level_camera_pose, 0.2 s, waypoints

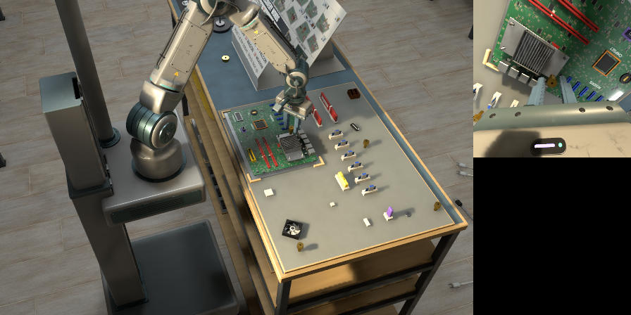R 176 1183 1176, 0 100 0, -82 0 58, 27. Base. Camera 1257, 0 75 66, 100 1 0
R544796544500600500418500558027 B500500500

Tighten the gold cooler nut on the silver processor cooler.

R544796544500600500400500507027
